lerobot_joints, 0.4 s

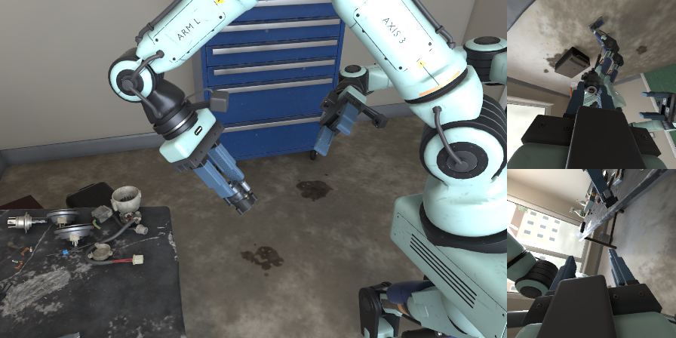R joints -1 84 60 85 -5 60 -39, 146 270 149, -81 57 -13, 40 37 -84, 63. L joints 49 16 -23 93 6 85 -27, 62 494 142, -21 -54 -82, 76 -62 21, 28. Torso joints 275. Camera -449 584 532, 79 -21 -57, -25 -97 0
{"right_j1.pos": -0.8, "right_j2.pos": 83.9, "right_j3.pos": 60.3, "right_j4.pos": 85.0, "right_j5.pos": -5.1, "right_j6.pos": 59.8, "right_j7.pos": -39.4, "right_grip.pos": 67, "left_j1.pos": 49.2, "left_j2.pos": 16.0, "left_j3.pos": -22.7, "left_j4.pos": 93.4, "left_j5.pos": 5.6, "left_j6.pos": 85.2, "left_j7.pos": -27.4, "left_grip.pos": 29, "t1.pos": 274.6}

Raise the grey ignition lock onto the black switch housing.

{"right_j1.pos": -0.9, "right_j2.pos": 83.9, "right_j3.pos": 60.3, "right_j4.pos": 85.0, "right_j5.pos": -5.1, "right_j6.pos": 59.8, "right_j7.pos": -39.4, "right_grip.pos": 67, "left_j1.pos": 56.9, "left_j2.pos": 19.6, "left_j3.pos": -26.3, "left_j4.pos": 86.6, "left_j5.pos": 11.9, "left_j6.pos": 73.9, "left_j7.pos": -29.6, "left_grip.pos": 14, "t1.pos": 274.6}
